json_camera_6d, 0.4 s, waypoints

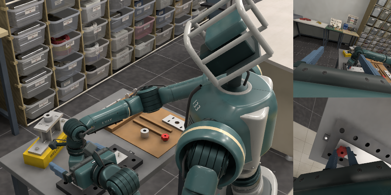R -232 281 1559, 0 84 54, -1 -54 84, 28. L -196 155 1178, -68 -22 70, 72 -40 57, 110. Base. Camera 1124, 0 -84 -54
{"right": {"position": [-0.232, 0.281, 1.559], "rotation": [-1.000, 0.008, -0.009, -0.012, -0.538, 0.843], "gripper": 0.028}, "left": {"position": [-0.196, 0.155, 1.178], "rotation": [-0.150, -0.889, -0.433, 0.718, -0.399, 0.571], "gripper": 0.110}, "base": [0.000, 0.000, 0.000]}

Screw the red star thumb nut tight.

{"right": {"position": [-0.233, 0.282, 1.558], "rotation": [-0.659, -0.403, 0.634, 0.752, -0.352, 0.558], "gripper": 0.000}, "left": {"position": [-0.196, 0.155, 1.178], "rotation": [-0.150, -0.889, -0.433, 0.718, -0.399, 0.571], "gripper": 0.110}, "base": [0.000, 0.000, 0.000]}
